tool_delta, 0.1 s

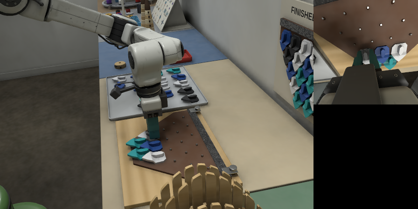R -57 496 748, 0 100 0, 17 0 -99, 23. Base. Camera 1334, -5 48 88, 100 10 0

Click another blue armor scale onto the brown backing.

R501496487 B500500500
